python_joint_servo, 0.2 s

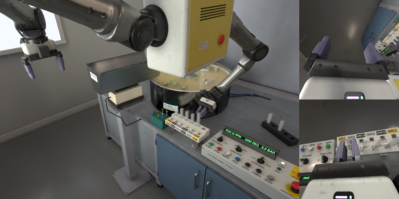R joints -33 54 -35 96 130 -40 43, 82 -260 200, 5 88 -47, 100 -5 0, 16. L joints 10 117 -19 132 106 -67 32, 313 437 634, 0 0 -100, 0 -100 0, 94. Torso joints 605. Base. Camera -438 622 858, 65 -59 -48, -69 -72 -6
right.servo_j([-0.583, 0.941, -0.610, 1.682, 2.265, -0.704, 0.746])
right.gripper.move(0.016)
left.servo_j([0.180, 2.042, -0.337, 2.309, 1.843, -1.170, 0.560])
left.gripper.move(0.094)
torso.move(0.605)
base.move(0.000, 0.000, 0.000)

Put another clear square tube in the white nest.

right.servo_j([-0.559, 0.902, -0.615, 1.619, 2.261, -0.732, 0.727])
right.gripper.move(0.010)
